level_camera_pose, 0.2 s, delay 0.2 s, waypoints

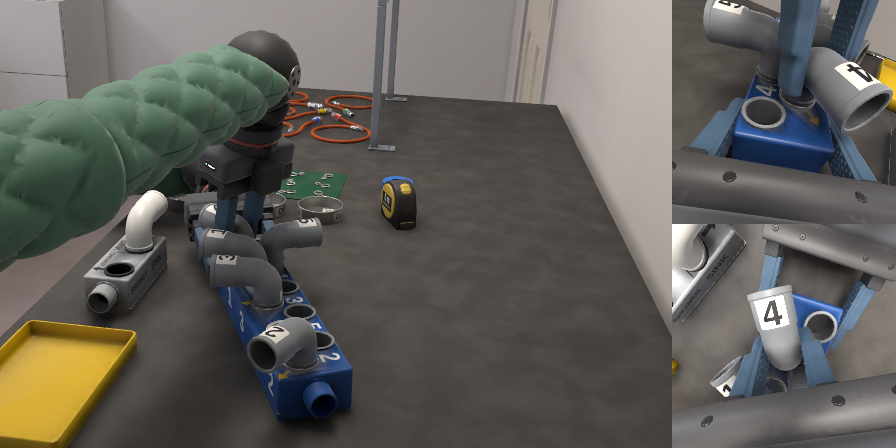R -107 384 870, -15 98 13, 65 0 76, 30. L -100 429 888, 32 28 -90, -94 0 -34, 75. Camera 461, 1 39 92, 100 -4 0
R473596468485598513565500576030 L475607472532528410406500466075

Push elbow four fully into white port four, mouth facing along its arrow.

R473595467485598513565500576034 L475608472532529410406500467065
